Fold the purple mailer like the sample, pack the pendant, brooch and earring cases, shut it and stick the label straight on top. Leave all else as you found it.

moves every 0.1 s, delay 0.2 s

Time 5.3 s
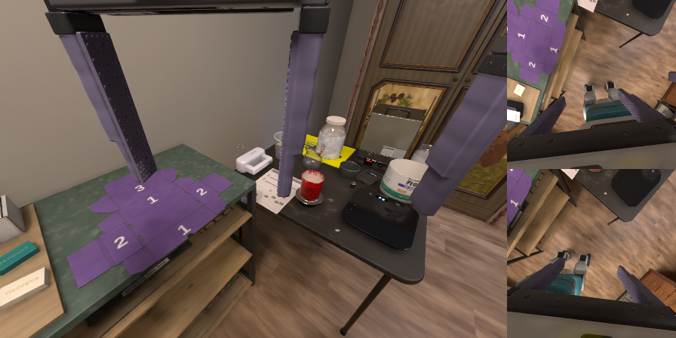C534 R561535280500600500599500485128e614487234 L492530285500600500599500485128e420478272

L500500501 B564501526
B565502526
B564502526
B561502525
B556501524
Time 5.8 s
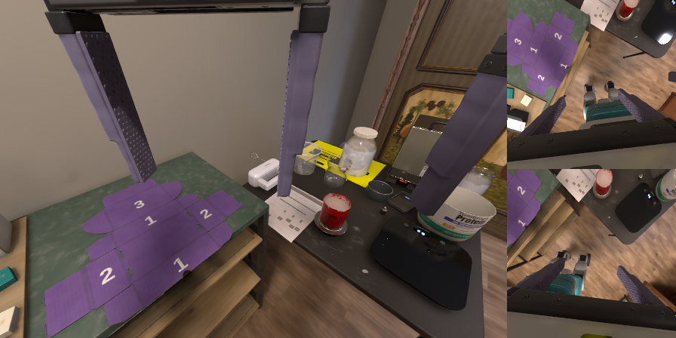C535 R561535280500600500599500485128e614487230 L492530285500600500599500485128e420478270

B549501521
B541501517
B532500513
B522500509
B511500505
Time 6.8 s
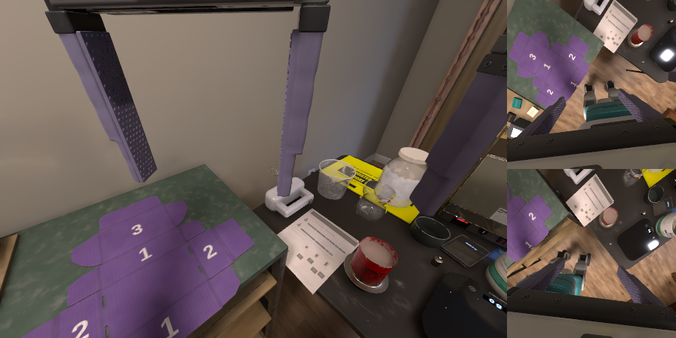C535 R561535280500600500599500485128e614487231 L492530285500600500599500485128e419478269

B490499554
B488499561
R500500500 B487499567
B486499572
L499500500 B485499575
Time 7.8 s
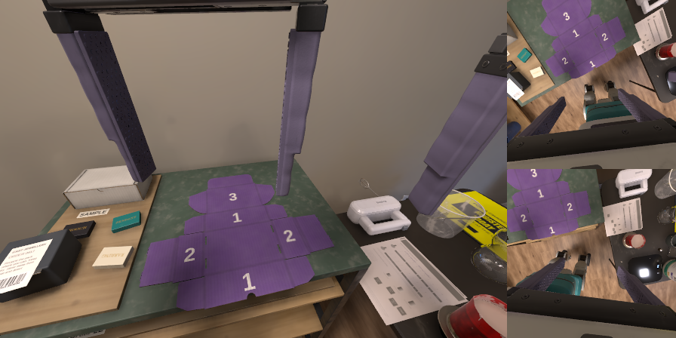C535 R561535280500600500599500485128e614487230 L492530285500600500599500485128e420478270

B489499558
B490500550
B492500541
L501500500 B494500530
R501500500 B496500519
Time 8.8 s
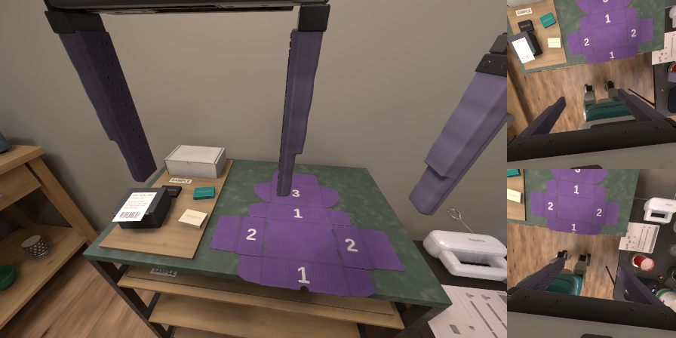C535 R561535279500600500599500485128e614487230 L492530285500600500599500485128e420478270

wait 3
R501500501500501500500
R504499502501502501500
R507498503502503502500e504502493
R510497505502505503500e505502489
R513496506503506504500e506503488
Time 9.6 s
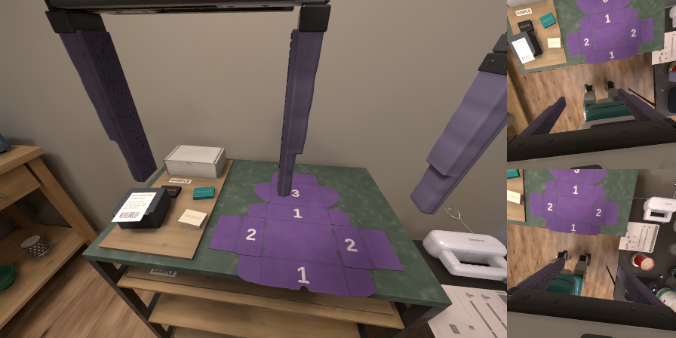C535 R562535280499600501599501483128e615488228 L492530285500600500599500485128e420478270

R516495507504508504500e508505485
R520495508504509505500e509506484
R523496508505510506500e510508482
R525496508505511507500e511511480
R528496508505511508500e512513479
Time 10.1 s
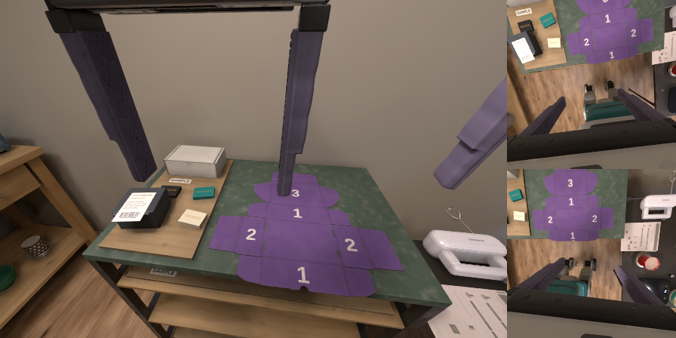C535 R572532284490599510594513468128e620491220 L492530285500600500599500485128e420478270

R531497509506512509500e513515478
R533499509507512510500e513518478
R535501509507512511500e513522479
R536503508506513511500e513525480
R536507509506512512500e513527482
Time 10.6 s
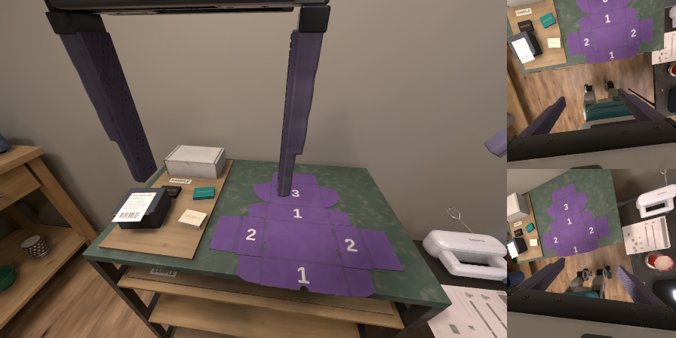C535 R588531289476594523582532452128e627501208 L492530285500600500599500485128e420478270

R535511510506511513500e513530485
R532516511505511514500e513533488
R529520512505510514500e512535492
R525523514505508514500e511537497
R519527518504506514500e509536501
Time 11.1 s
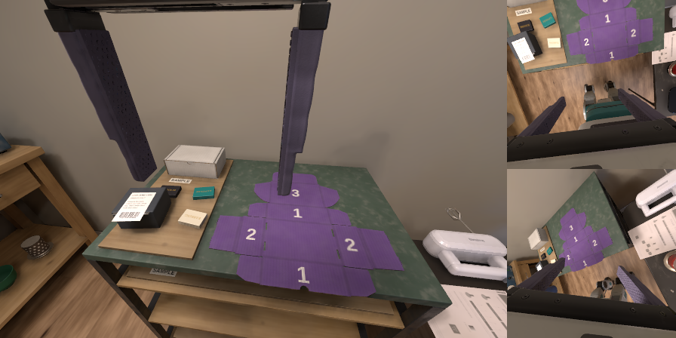C535 R607537294460582540558557441128e635519200 L492530285500600500599500485128e420478270

R513531521503505513500e508536507
R509535523501504512500e508538513
R506541525499501511500
R502547526497498510500e503539528
R494551528496496508500e500533534
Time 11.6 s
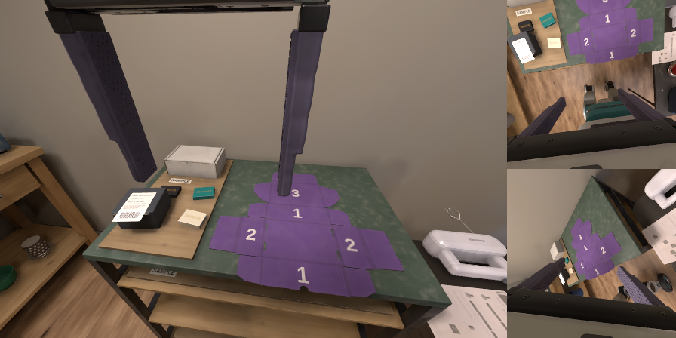C535 R615554305444567549535572441128e639541207 L492530285500600500599500485128e420478270

R484549530496494505500e497528538
R475548530495491502500e493525542
R468545530494490499500e490518546
R464540529494489496500e487511547
R463535526495488494500e485505548
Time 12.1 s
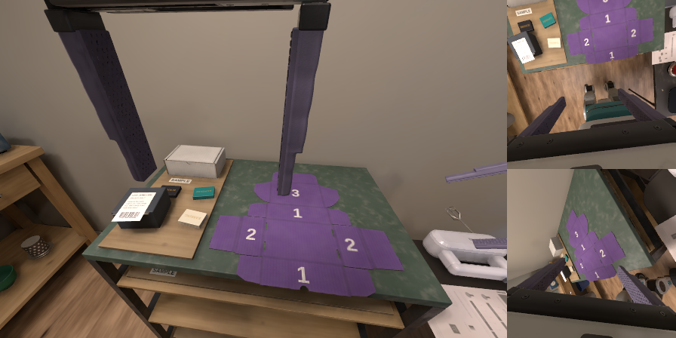C535 R607581321431564535535571439128e636556229 L492530285500600500599500485128e420478270

R464530524495487492500e482499546
R467525522496487489500e481491544
R471520520497487487500e479487541
R476516518498488486500e478485538
R481511517498489484500e477482533
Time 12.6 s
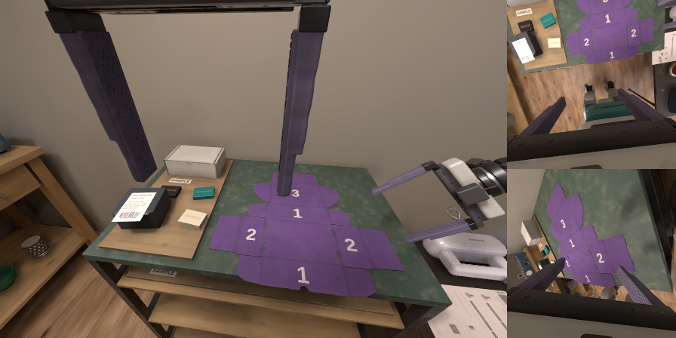C535 R587598335436576511559558444128e625554255 L492530285500600500599500485128e420478270

R487506516499489483500e476478531
R493502515500490483500e477477526
R498498515501492484500e478478523
R501494514501493484500e478480519
R503491513502494484500e480479517
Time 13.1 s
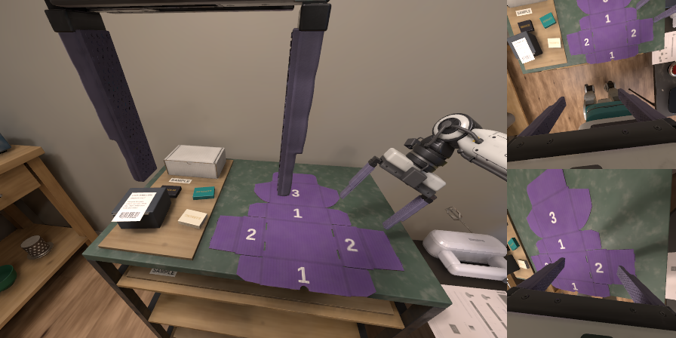C535 R580602345464593498585532459128e612543272 L492530285500600500599500485128e420478270

R505489513502495485500e481480513
R507488512502496487500e483482510
R507488510502496489500e485484509
R507488508501497490500e486486506
R505490506501498492500
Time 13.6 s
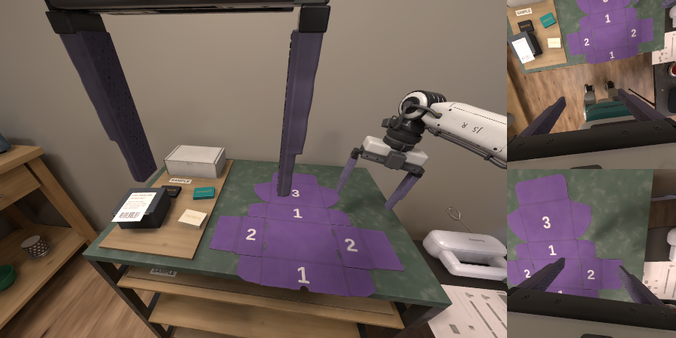C535 R582596351488599498594511468128e602532278 L492530285500600500599500485128e420478270

R504492505501499494500
R503495503501499496500
R501497502
hold
hold
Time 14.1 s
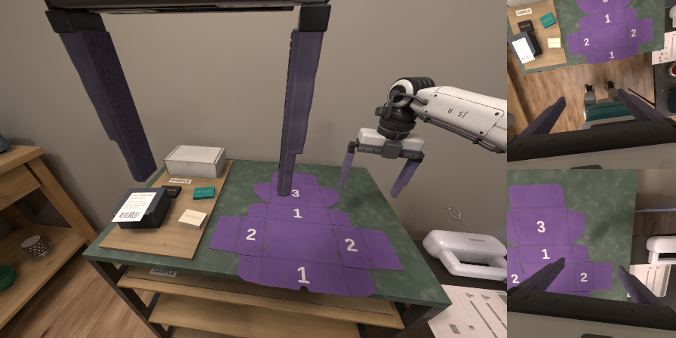C535 R585592354500600500596500471128e598529280 L492530285500600500599500485128e420478270

hold
R500506500500499500460 L500510510500500500460
R501512500500498500460 L501520521500500500460
R501518500500497500460 L501531532500500500460
R500521500500496500500 L501538539500500500460e502514520
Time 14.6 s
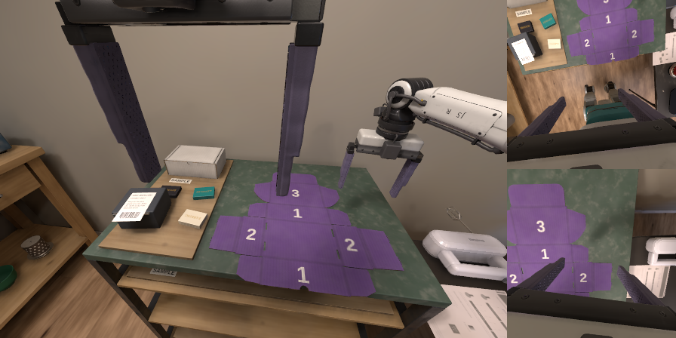C535 R585594354500600500596500473128e598530280 L492534290500600500599500485122e420480273

R500523500500495500500 L501540541500500500460e504515520
R500522500500495500460 L502540542501500500460e506517522
R500521500500496500460 L502540542501500500460e507518522
R500518500501496500460 L502540542500500500460e508519521
R500514500500497500460 L501541542501500500460e509521521
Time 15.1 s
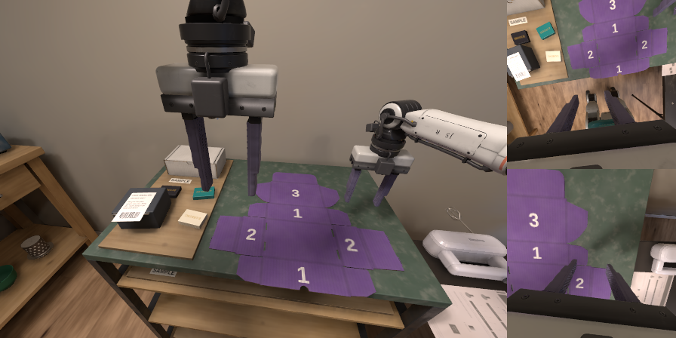C535 R585606354500600500598500481050e599536280 L493556312500600499599500485044e423489285

R500509500500498500469 L502541542501500499476e510522520
R500505500 L502540542
L501540542501500500500
L502540542
L502540542
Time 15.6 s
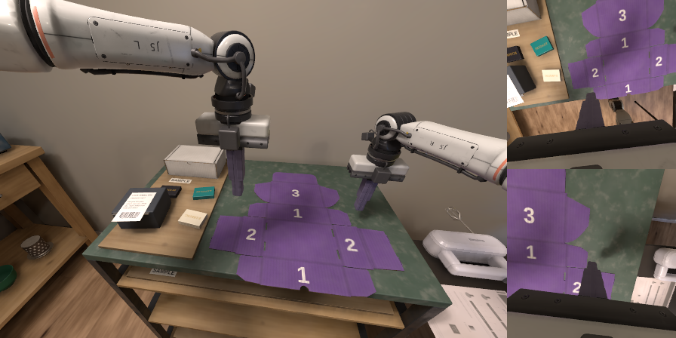C535 R585610354500600500599500484000e600538280 L494581337500600499599500485000e430502297

L502541541
L502542539e522530514
L502540536e523530511
L502535532
L501527524
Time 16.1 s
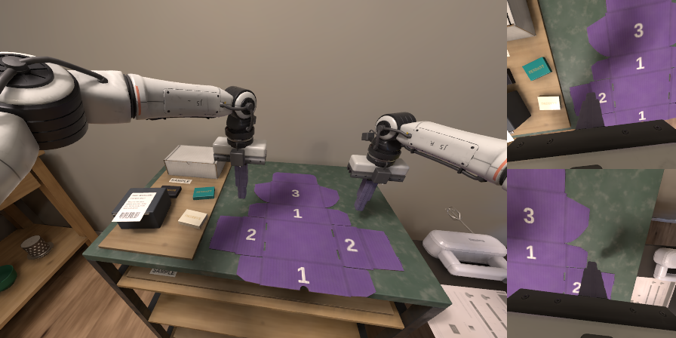C535 R585611354500600500599500484000e600538280 L494602357500600499599500485000e442520305

L501518517
L501509509
hold
hold
hold
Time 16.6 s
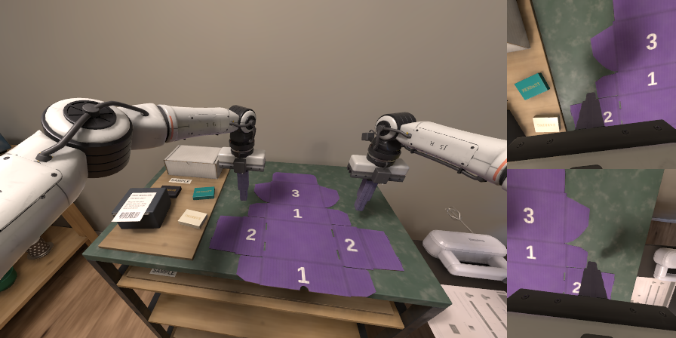C535 R585611354500600500599500484000e600538280 L495611364500600500599500485000e448529307

R502517500 L500516501
R504532500 L499532502
R503532501 L500532502
R501522501 L500522501
R500514499 L500514500
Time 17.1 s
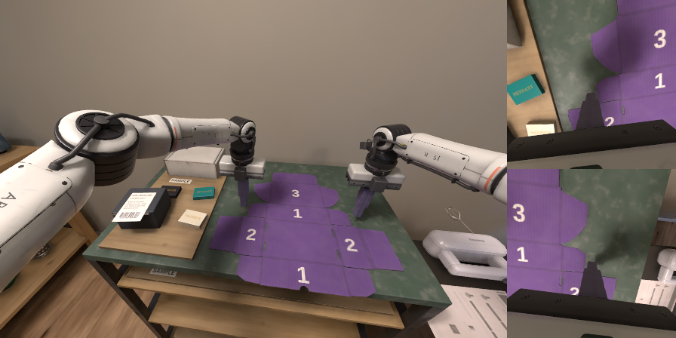C535 R586622354500600500599500484000e599543280 L494622365500600500599500485000e449535308

R500509499 L500509500
R500505500 L500505500
hold
hold
R496503501 L504502500
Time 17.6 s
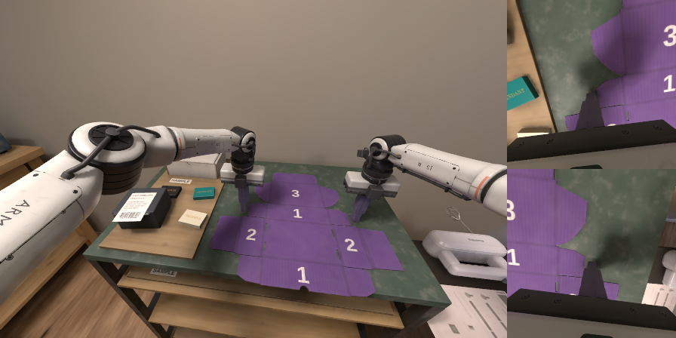C534 R586624354500600500599500484000e599545281 L494625365500600500599500485000e450537308

R492501501 L508501500
R491497501 L509497499
R494491501 L506491499
R493482501 L506482499
R491479501 L508479498
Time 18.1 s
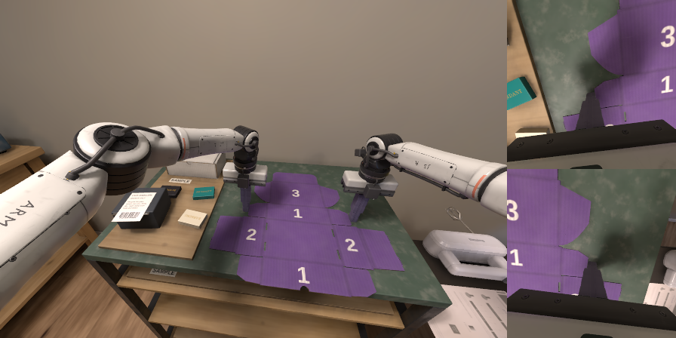C535 R584622354501600500599499484000e598544281 L496622365499600500599501485000e452537308

R498490501 L502491499
R506506499 L494506500
R507515499 L493515501
R503516500 L498516501
R498509501500498500500 L503509500500499500500
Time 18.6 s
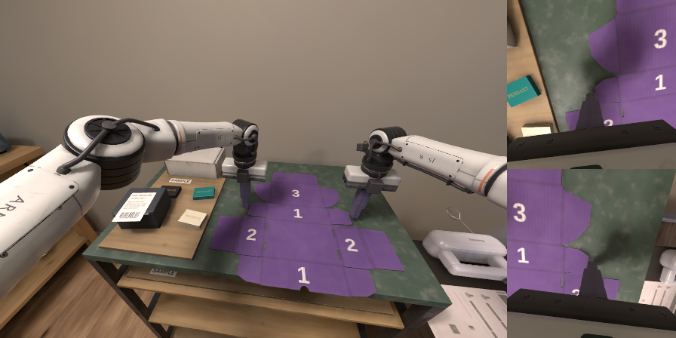C535 R585622354500600500599500484000e599543281 L495622365500600500599500485000e450536308

R495501501500497501500 L505501499500497499500
R492491501501498506500 L508491499499497494500
R488483501502499511500 L512483498499499489500e484488500
R481479502502499514500 L519479497499501486500
R473480503502500514500 L526480496498501486500
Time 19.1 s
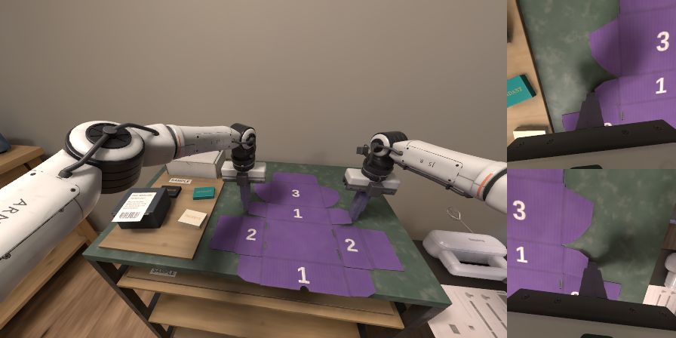C535 R583620354493600501599507487000e601544280 L498620365507600499599493489000e447535308

R466486504501500511500 L533486495498500488500
R464495505500499508500 L535495495499500492500
R469499505501500506500 L531499497499500495500
R472504503501500505500 L528504496499500495500
R477512502501500506500 L524512497500500494500
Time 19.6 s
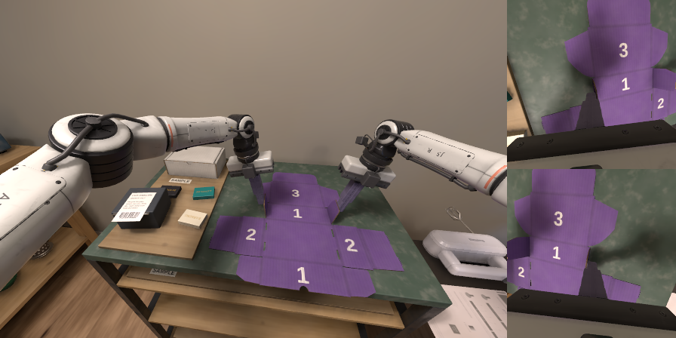C535 R567613356475597503596525488000e600544281 L513614363525597497596475488000e449535308

R480517503501500507500e496509502 L519517498500500493500
R485518502501500507500 L515518498499500493500
R488516502501500506500 L512515499499500494500
R494510501500500504500 L507508500500500496500
R499502500500500501500 L502501500500500499500
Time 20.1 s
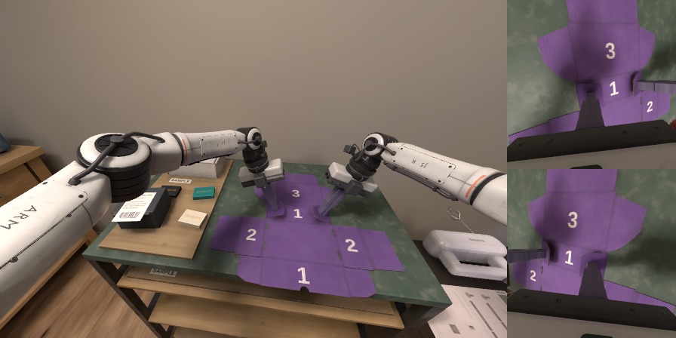C535 R557621357464593505593536489000e597549281 L523621361536593495593464489000e452542308

R506493499499500494500 L493492501501500506500
R514483498498500488500 L485482502501500511500
R522477497498500486500 L478477503502500514500
R526477497498500485500 L474478503502500515500
R528481497498500486500 L473481503502500514500
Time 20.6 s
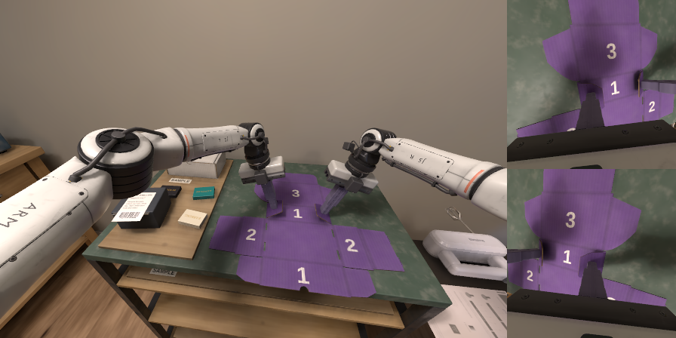C535 R563615357476597503596524488000e597543282 L518615362524597497596476488000e454537308

R526484494499500488500 L473484501501500512500
R520491482499500493500 L476491488500500508500e484478498
R515497469499500497500 L479497474500500504500
R513500460500500498500 L478500464500500502500
R512500457500500498500 L477500460500500501500
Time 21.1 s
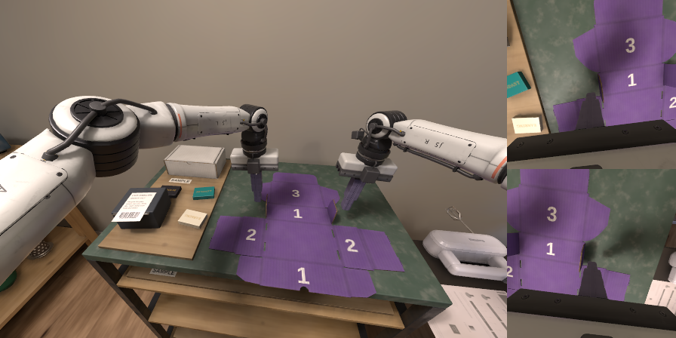C535 R575609349494600501599506488000e604536277 L504609357506600499599494488000e447525307

R512501455 L477501459500500502500
R511502454499500499500 L478503458
R508507454499500499500 L482507457499500502500e476485491
R503512455498500499500 L486511456499500502500e485489493
R499514458498500498500 L491514459499500502500e491492495
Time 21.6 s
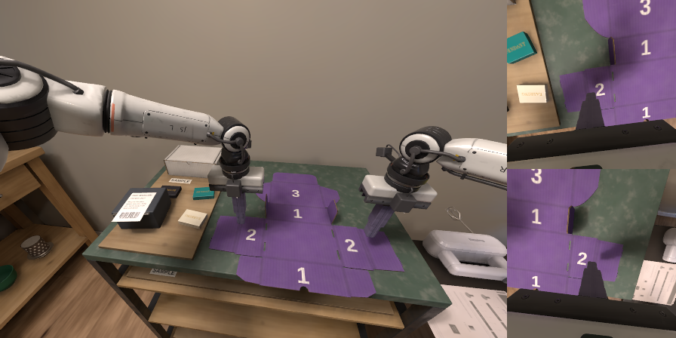C535 R581610324497600502599503487000e623535260 L492610335503600501599497488000e428514302

R496515463 L494516463e496495497
R496514470499500499500 L496514470499500501500
R497511478 L498510477
R498507487 L499506486500501501500e500506502
R499503495
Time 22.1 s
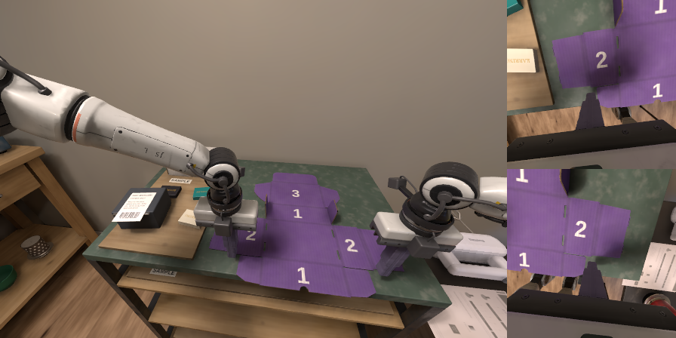C535 R580617306500600501599500487000e629537250 L489617317501600500599499488000e426511301

R500500499 L500501500499500500500
hold
hold
hold
R500510499 L500510499
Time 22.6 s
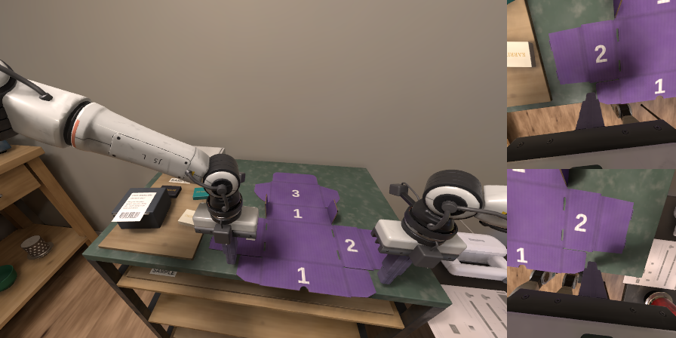C535 R580618304500600500599500487000e630537250 L489618315500600500599500488000e425513301

R499518498e499503502 L499519499e503515506
R500516499 L500517499e499515505
R499508500 L500509500e498511503
R496504500 L504503499e500505502
R493501501 L507500499e505502502
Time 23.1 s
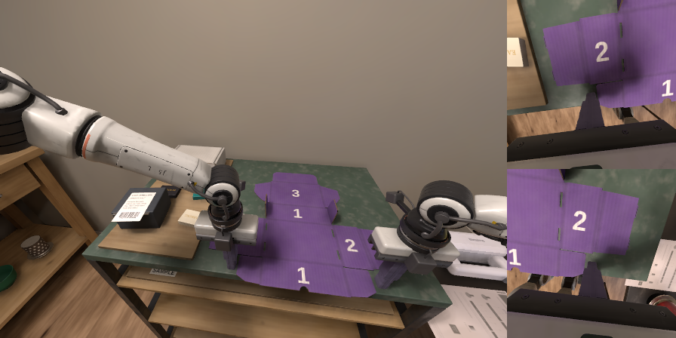C535 R579624304500600500599500487000e629539250 L488624315500600499599500488000e425518303

R494496501 L506497500
R497491500 L503491500
R494483501 L506482499
R492479501 L508479499
R498490501 L502490500
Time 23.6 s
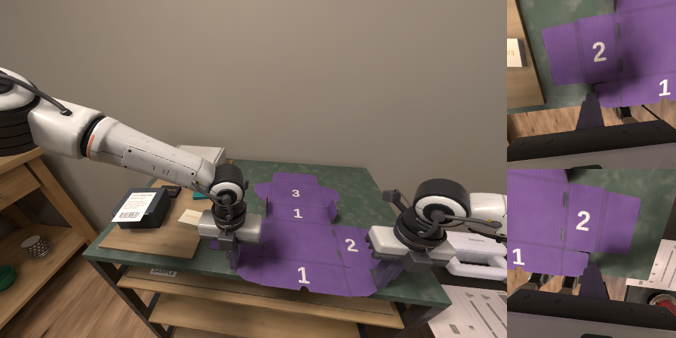C535 R578621304501600500599499487000e629537252 L490621315499600500599501488000e426517303

R506506499 L494506501
R507516499 L493515501
R503517500 L497516500
R498509501 L502510500
R495500500 L506501500500500499500
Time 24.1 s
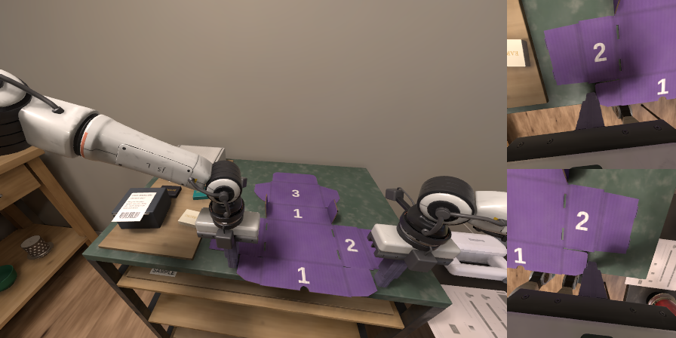C535 R578624304500600500599500487000e629539251 L489624315500600499599500488000e425519303

R492490501501500505500 L508490499500500494500
R488483502502500512500 L511483499499500489500
R481480502502500515500 L518479498498500486500
R475480503502500514500 L526480497498500485500e486499495
R468486504502500511500 L533485496499500488500e501500500
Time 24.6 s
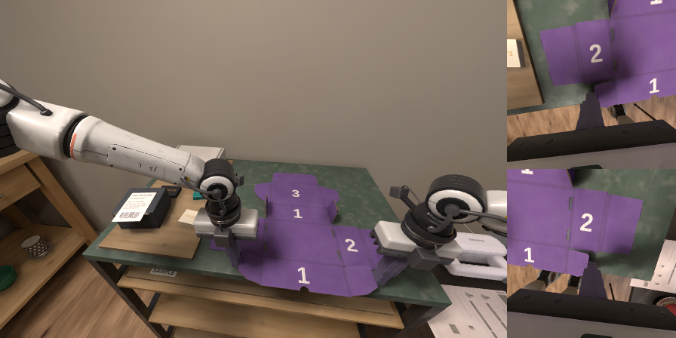C534 R575617305488599502598513487000e631539247 L493618315512599498599488488000e418519302

R467495504501500507500 L533493496499500493500e511501504
R469499504500500506500 L531498496499500495500
R472504504501500506500e494501511 L528504496500500495500
R477511504501500506500 L524512497500500494500
R481516503501500506500 L519517498499500493500
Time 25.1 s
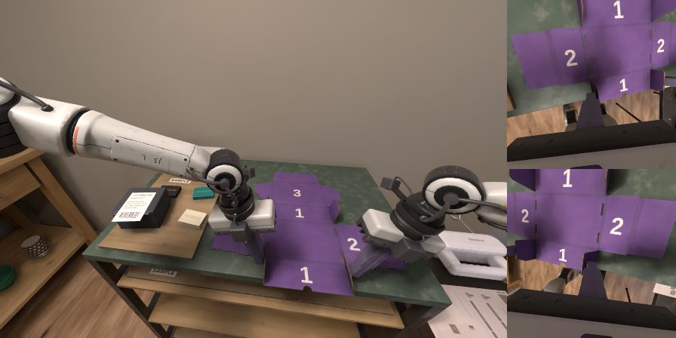C535 R558614307473596503596527488000e629539252 L510614312526596497596474488000e424520303

R485517502501501507500 L515518499499500493500
R488515501501500507500 L511516499499500493500
R493509501501500504500 L506509499
R498502500 L501501500
R506492499499500495500 L494491500501500505500
